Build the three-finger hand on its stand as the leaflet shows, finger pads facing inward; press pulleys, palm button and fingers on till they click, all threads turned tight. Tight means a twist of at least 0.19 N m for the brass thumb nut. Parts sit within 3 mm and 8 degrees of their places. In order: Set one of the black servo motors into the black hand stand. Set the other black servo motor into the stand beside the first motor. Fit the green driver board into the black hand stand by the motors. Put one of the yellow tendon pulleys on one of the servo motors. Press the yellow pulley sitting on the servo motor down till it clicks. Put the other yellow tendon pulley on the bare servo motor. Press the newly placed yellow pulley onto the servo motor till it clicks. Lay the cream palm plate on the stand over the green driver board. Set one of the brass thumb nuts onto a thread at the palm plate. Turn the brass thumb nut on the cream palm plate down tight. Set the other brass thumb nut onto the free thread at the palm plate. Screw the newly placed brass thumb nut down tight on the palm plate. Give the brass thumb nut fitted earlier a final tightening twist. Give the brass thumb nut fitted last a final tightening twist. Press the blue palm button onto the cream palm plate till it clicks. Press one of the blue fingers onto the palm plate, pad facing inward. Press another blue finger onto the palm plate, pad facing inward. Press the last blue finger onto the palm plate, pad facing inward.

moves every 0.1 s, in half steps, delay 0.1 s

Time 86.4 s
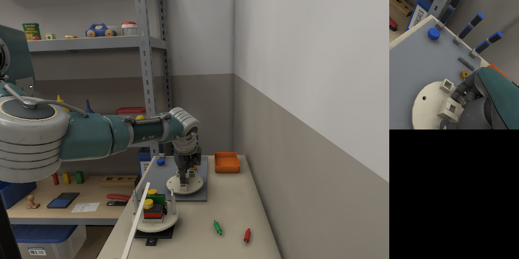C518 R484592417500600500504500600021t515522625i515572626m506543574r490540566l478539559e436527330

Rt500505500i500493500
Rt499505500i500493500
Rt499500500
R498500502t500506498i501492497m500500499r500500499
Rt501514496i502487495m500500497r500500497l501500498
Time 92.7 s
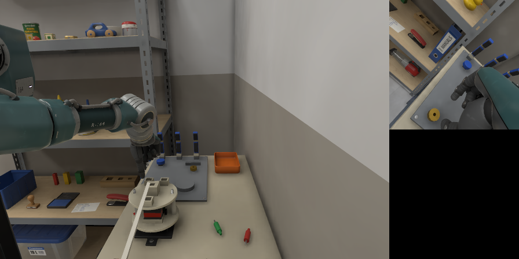C518 R455583408500600500488500599020t515522624i515572626m507543574r490541566l478539560e424518313

R498536502
R498512502
hold
hold
R498510502
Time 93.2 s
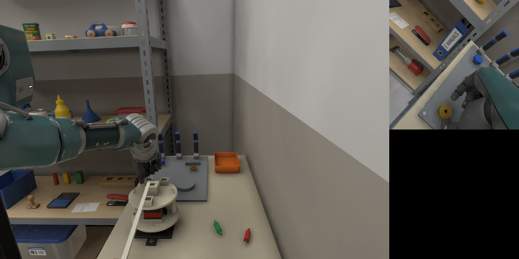C518 R454593408499600500486500599020t515522624i515572626m507543574r490541566l478539560e424522315

R498522500498500498500
R498526500
R498520502
R498510502
R498502502
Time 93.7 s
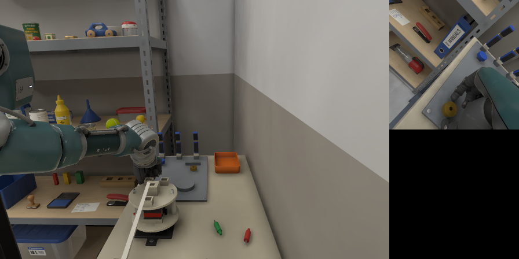C518 R455597408500600500486500599020t515522624i515572626m507543574r490541566l478539560e425524316

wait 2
Rt500504500i499495500
hold
Rt500504500i500494500
Rt500503500i500494500
Rt500503500i501494500
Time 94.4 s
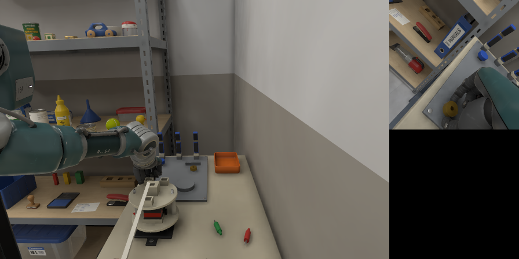C518 R455598408500600500486500599014t515526624i515567626m507543574r490541566l478539560e425524316

Rt500503500i501494499
Rt500502500
Rt501507498i501493497m500500498r500500498l501500499
Rt501512497i501489497m500500497r500500497l501500497
Rm500500497
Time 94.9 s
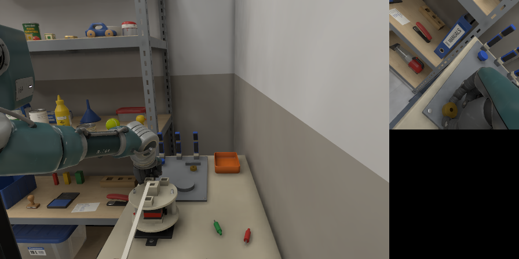C518 R455598408500600500486500599011t515527624i516562625m507543574r490541565l478539559e425524316

R498496502i502489497m500500497r500500497l501500497
R498492502t501511497m500500497r500500497
R498470502m500500497l500500498
R496440501m500500497r500500497l500500498
R501410496e499458482
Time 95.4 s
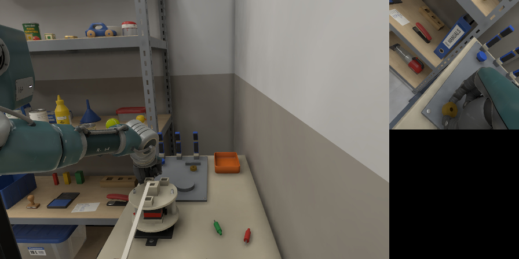C518 R455595408500600500486500599010t515528624i516562626m507543569r490541561l479539555e424523315

R508390487m500500497r500501497l500501498e495448477
R523392467
R541410441500502502500m500500497l500501498
R556440419m500501498r499501498
R566470406
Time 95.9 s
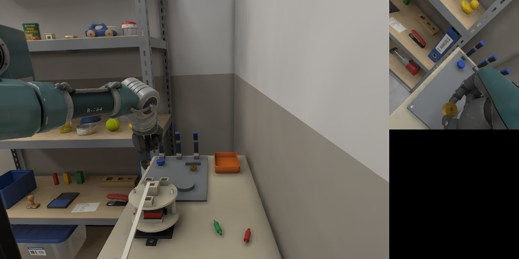C518 R460570401500600499487501599010t515528624i516562626m507543564r490541557l479541552e422512310

R566492404500500500500
R561508412r500501499l500501499
R548518432
R530530456
R515526478
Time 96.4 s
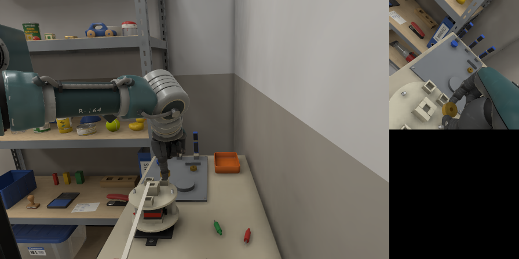C518 R476568379500600500487500599010t515528624i516562626m507544563r490542556l478541551e418509306

R503514492
R498502500
hold
hold
R498500502
R499504504
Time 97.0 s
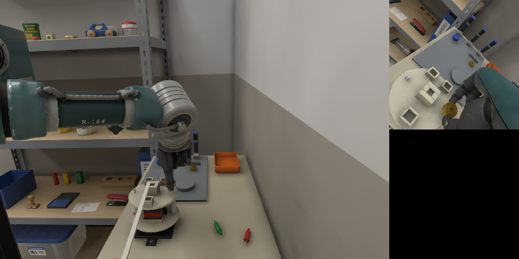C518 R479572374500600500487500599010t515528624i516562626m507544563r490543555l478542550e419510307

R499506504
R499506504
R498504502
R498504502
R498504502
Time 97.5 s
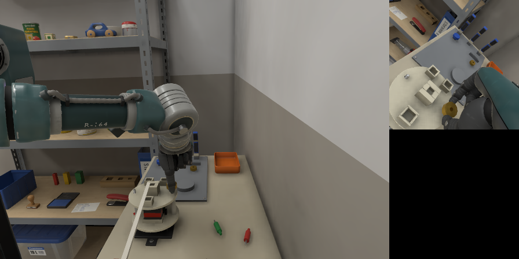C518 R480574375500600500487500599010t515528624i516562626m507544563r490543555l478542550e419511307

R497506504
R496508501
R496506501
R498504502
hold
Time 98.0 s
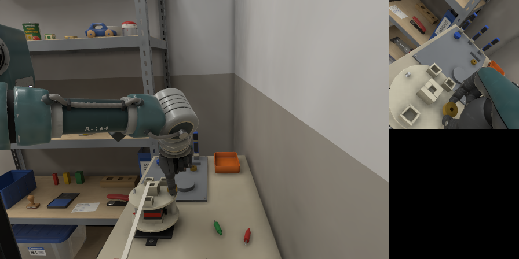C518 R480575375500600500487500599010t515528624i516562626m507544563r490543555l478542550e419511308

hold
Rm500500501
Rt500500499i500500499m500500502r500499501l500500501
Rt499495500i500505500m500500503r500499502l500499502
Rt496496500i504504500r500499503
Rt490499500i509501500m500500502l501499502
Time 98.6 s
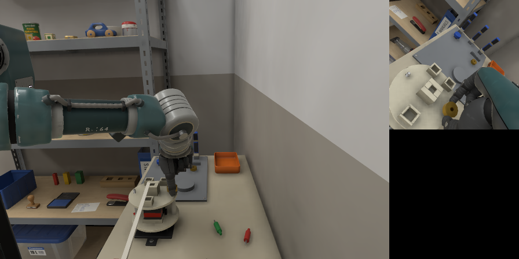C518 R480576375500600500487500599013t515526624i516564625m507544565r490542556l478541551e420511308

Rt487505500i513495500m500500502r500500502
Rt488507500i512493500l501500502
Rt495508500i505492500m500500502r500500501
Rt503510500i497490499r500500501
Rt509512499i493488497r500500501
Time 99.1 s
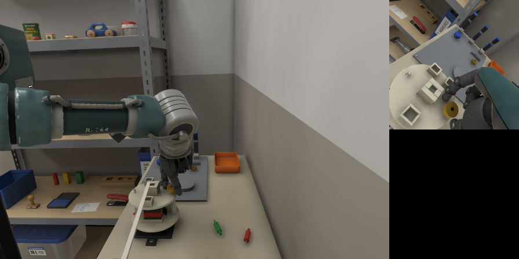C518 R480576375500600500487500599006t500530624i531559626m507544568r490541560l479541554e420511308

Rt511508500i494491497
hold
Rt511507499i495492497m500500501
Rt511508498i494492496r500500501l500500501
Rt511508497i493491495
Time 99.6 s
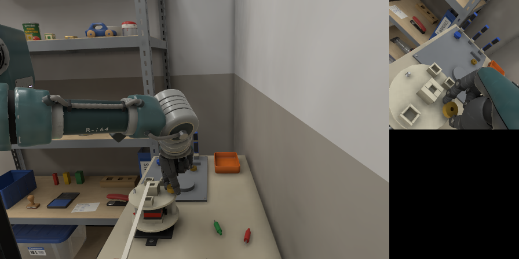C518 R480576375500600500487500599003t504533625i527557626m507544569r490541560l479541555e420511308

Rt512509496
Rt512510497i495490496
Rt511512496i495489496
hold
Rt505500500i497501500
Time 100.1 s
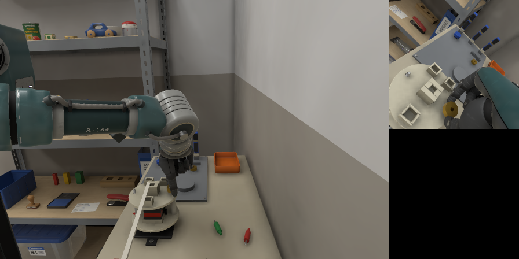C518 R480576375500600500487500599009t511529624i520561626m507544570r490541561l478541556e420511308

Rt503498500i499503500
Rt502496500i499505500
Rt499496500i501503500
Rt492498500i507501500
Rt486503500i513497500
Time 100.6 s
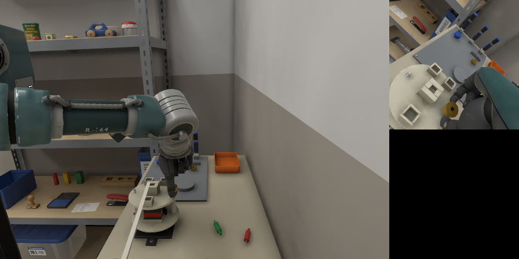C518 R480576375500600500487500599016t517524624i515566626m507544570r490541561l478541556e419511308

Rt485507500i514493500
Rt490508499i508492499
Rt499510499i500491498
Rt507512499i494489497
Rt510512499i493488497
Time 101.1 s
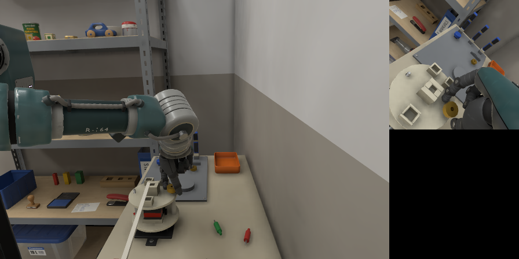C518 R480576375500600500487500599006t500531624i531559625m507544570r490541561l478541556e420511308

Rt511507500i495491498
Rt511507499i495491497
Rt511507498i494492496
Rt512508498i494491496
Rt512509497i493491495
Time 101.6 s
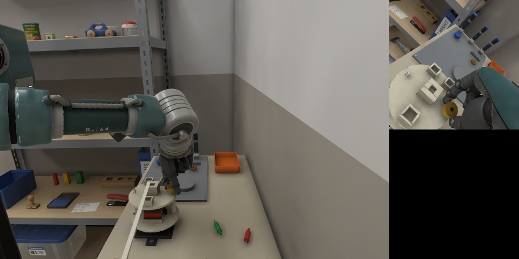C518 R480576375500600500487500599004t504532624i527557626m507544570r490541561l478541556e420511308

Rt513510497
Ri494489495
Rt511513496i497488496
hold
Rt504500499i499501500
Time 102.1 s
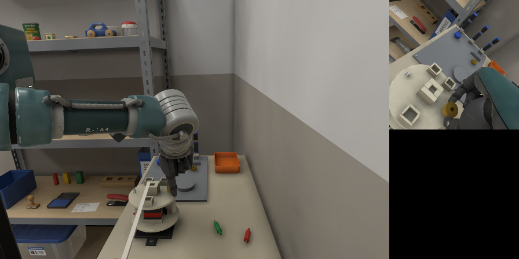C518 R480576375500600500487500599010t512528625i517562625m507544570r490541561l478541556e420511308

Rt502496500i498504500
Ri499504500
Rt495497500i504502500
Rt489501500i511499500
Rt485505500i514495500
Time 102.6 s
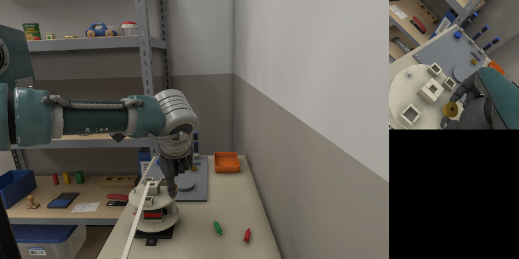C518 R480576375500600500487500599016t516524624i515566626m507544570r490541561l478541556e419511308

Rt487508500i512493500
Rt496509499i504492499
Rt505511499i497489498
Rt510512498i493487496
Rt511508500i493490497
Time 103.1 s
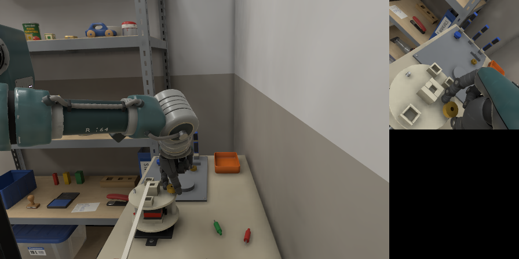C518 R480576375500600500487500599002t501533624i530557625m507544570r490541561l478541556e420511308

Rt510507499
Rt511507499i494491496
Rt511508498i494491496
Rt512509497i493491495
Rt512510497i493490496
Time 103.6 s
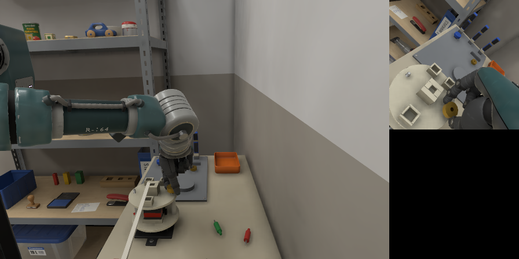C518 R480576375500600500487500599005t504531624i526558626m507544570r490541561l478541556e420511308

Rt512511497i494489496
Rt512513496
Ri498487496
Rt505500499i497500499
Rt502497499i498503499
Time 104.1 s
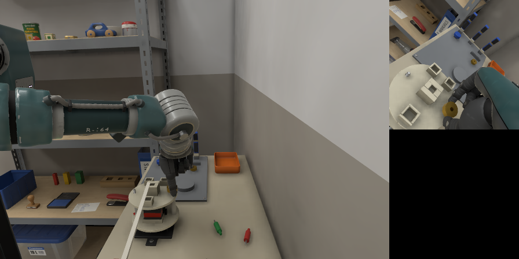C518 R480576375500600500487500599011t513527624i517562626m507544570r490541561l478541556e420511308

Rt501496500i499504500
Rt498497500i502503500
Rt491500500i508500500
Rt485504500i513496500
Rt486508500i514493500
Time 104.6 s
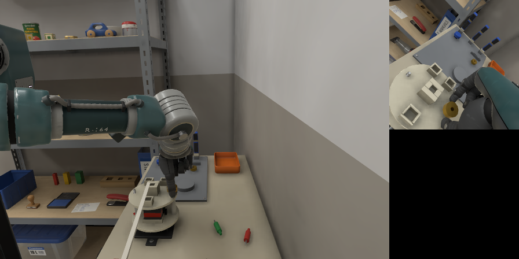C518 R480576375500600500487500599017t515524624i516566626m507544570r490541561l478541556e419511308

Rt492508500i507492499
Rt501510499i499491498
Rt508512499i494488497
Rt510512499i493488497
Rt511507499i495491497
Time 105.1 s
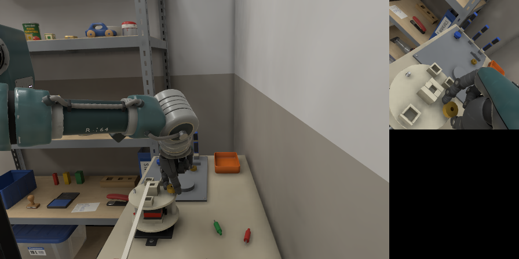C518 R480576375500600500487500599001t501534624i529556625m507544570r490541561l478541556e420511308

R496500501i494492497
Rt511507498i494492496
Rt512508498i494492496
Rt512509497i494491495
Rt512511497i494490496
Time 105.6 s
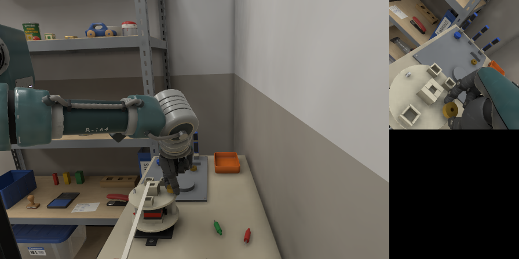C518 R480576375500600500487500599006t505531624i524558626m507544570r490541561l478541556e419511308

Rt511512496i495489496
Rt510513496
hold
Rt503498500i499502500
Rt502495500i499505500
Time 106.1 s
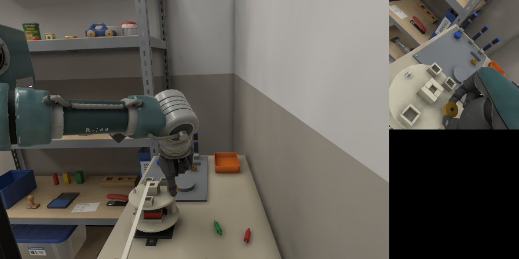C518 R480576375500600500487500599010t514528624i516562626m507544570r490541561l478541556e419511308

Rt501496500
Rt494498500i505502500
Rt488502500i512498500
Rt485506500i515494500
Rt489508500i510492500
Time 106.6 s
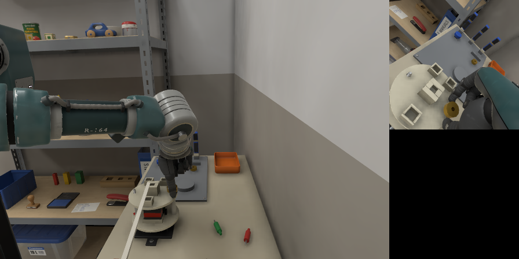C518 R480576375500600500487500599016t510524624i521566626m507544570r490541561l478541556e419511308

Rt497509500i502491499
R498498502t506511499i495489497
Rt510512498i493488496
Rt511507499i494491497
hold
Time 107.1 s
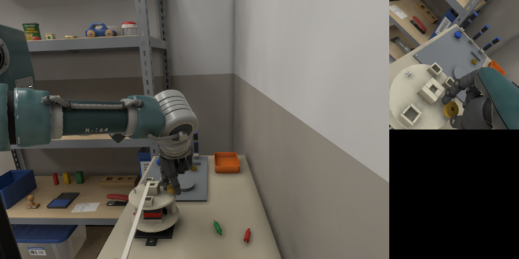C518 R480576375500600500487500599001t502534624i529556625m507544570r490541561l478541556e419511308

Rt511507498i494492496
Rt511508498i494492496
Rt512509497i494491496
Rt512510497i494490496
Rt511511497i494490496
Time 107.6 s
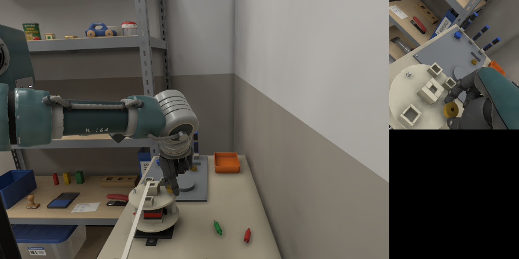C518 R480576375500600500487500599007t507530624i524559626m507544570r490541561l478541556e419511308

Rt511513496
Ri498488496
Rt504500500i498501500
Rt502497500i498504500
Rt501496499
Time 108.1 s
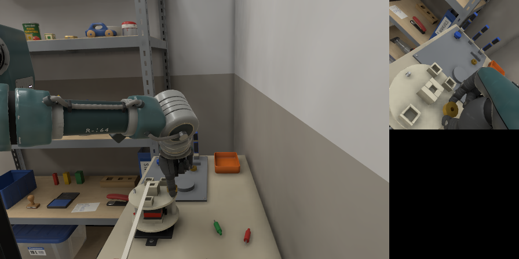C518 R480576375500600500487500599011t515528624i516562626m507544570r490541561l478541556e419511308

Rt496497499i503502499
Rt490500500i510500500
Rt485505500i514496500
Rt487507500i513493500
Rt494508500i506492499
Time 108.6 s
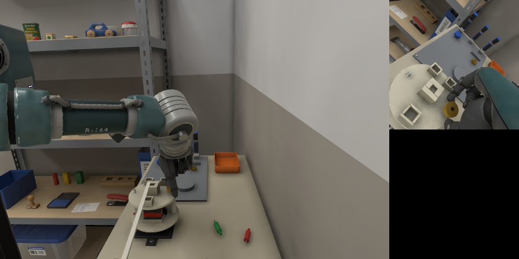C518 R480576375500600500487500599014t506525624i525565626m507544570r490541561l478541556e419511308

Rt503510499i498490498
Rt509512499i493488497
Rt511508499i493490497
Ri494491497
Rt510508499
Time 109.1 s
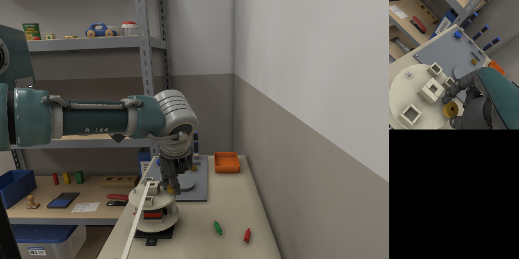C518 R480576375500600500487500599002t503533624i528556626m507544570r490541561l478541556e419511308

Rt511508498i494491496
Rt512509498i493491496
Rt513509497i493491495
Rt513511497i494490496
Rt512512496i495489496
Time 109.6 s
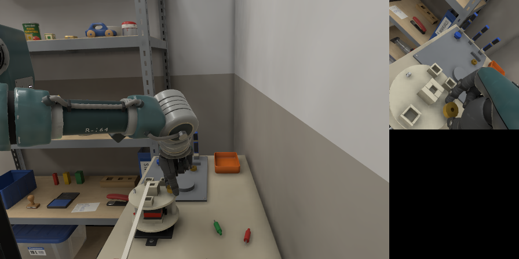C518 R480576375500600500487500599007t506530624i523560626m507544570r490541561l478541556e419511308

Rt510514496
Rt504501499i498500499
Rt501498500i499502500
Rt500496500i499504500
Rt498497500i501503500
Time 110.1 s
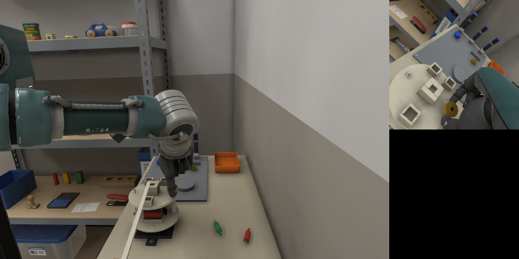C518 R480576375500600500487500599013t516526624i515564626m507544570r490541561l478541556e419511308

Rt492499500i507501500
Rt487503500i513497500
Rt485507500i514493500
Rt491508499i509492499
Rt500509499i501491498
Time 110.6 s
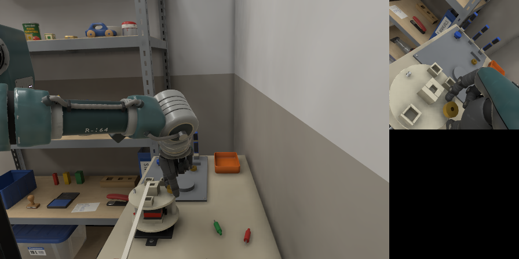C518 R480576375500600500487500599012t503527625i528563626m507544570r490541561l478541556e419511308

Rt507511499i494489497
Rt510512499i493488497
Rt510507500i494492498
Rt511507499
Rt511507498i494492496
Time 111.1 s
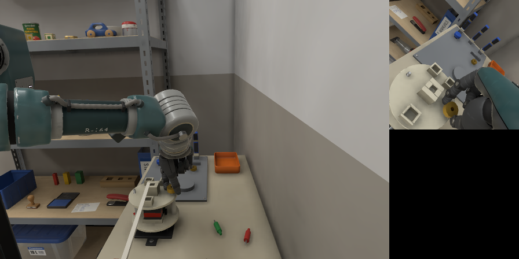C518 R480576375500600500487500599001t502534624i528556626m507544570r490541561l478541556e419511308

Rt511508498i494492496
Rt512510497i494491496
Rt511511497i494491496
Rt511512496
Rt510513496i497488496
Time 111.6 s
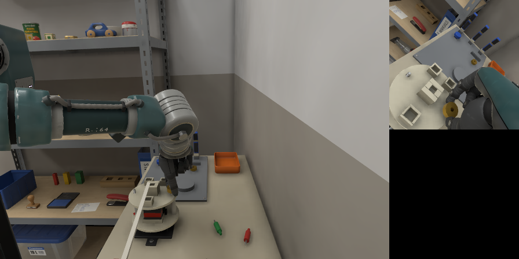C518 R480576375500600500487500599008t509529625i522560626m507544570r490541561l478541556e420511308

hold
Rt503499500i498502500
Rt501496500i498504500
Rt501495499i499504499
Rt495497499i504502499
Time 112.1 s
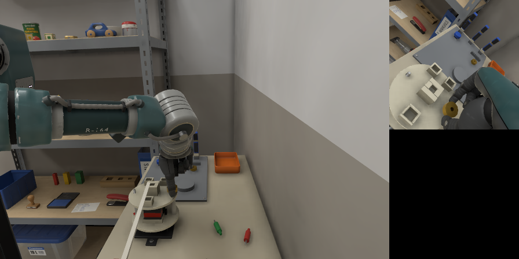C518 R480576375500600500487500599013t516526624i515564626m507544570r490541561l478541556e419511308

Rt489501500i511499500
Rt485506500i514495500
Rt487508500i511493500
Rt496509500i504492500
Rt505511499i497490498
